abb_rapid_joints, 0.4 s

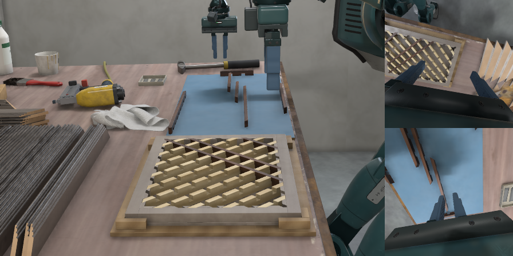R joints 85 76 -87 76 -91 88 -90, 446 -545 110, 1 0 -100, 100 0 1, 20. L joints 2 96 21 114 106 -108 27, 328 420 266, 0 -1 -100, 1 100 -1, 110. Torso joints 365. Base. Camera 380 1494 516, 8 -95 -30, -100 -7 -4
T_ROB_R: MoveAbsJ [85.0,75.9,-86.9,75.9,-90.7,87.6,-90.1], vmax, fine, tool0;
T_ROB_R: g_MoveTo 20.1;
T_ROB_L: MoveAbsJ [1.5,95.9,21.3,114.3,105.7,-107.7,27.4], vmax, fine, tool0;
T_ROB_L: g_MoveTo 110.0;
Set_torso [364.6];
Set_base [0.0,0.0,0.0];

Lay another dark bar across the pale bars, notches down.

T_ROB_R: MoveAbsJ [81.8,75.8,-87.8,75.4,-90.5,83.7,-90.4], vmax, fine, tool0;
Set_base [0.0,-0.1,0.0];
